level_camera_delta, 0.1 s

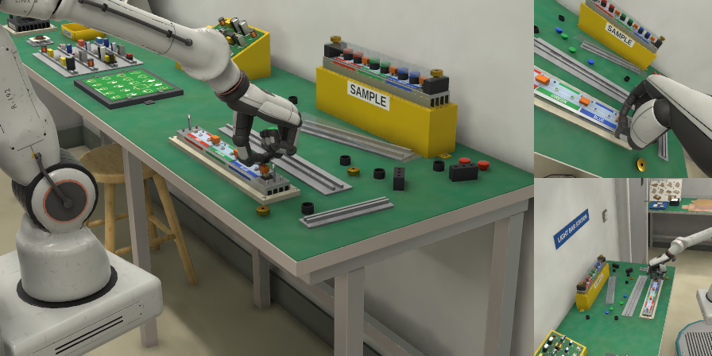R -22 637 1547, -4 100 8, 87 -1 50, 0, tips 24 57 154, 28 74 157, 9 62 97, -14 58 87, -30 57 78. Base. Camera 688, -1 39 92, 100 3 0

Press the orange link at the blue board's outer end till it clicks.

R500501500500500500501t501501500i501497499m500500500r500500500l500500500 B500500500
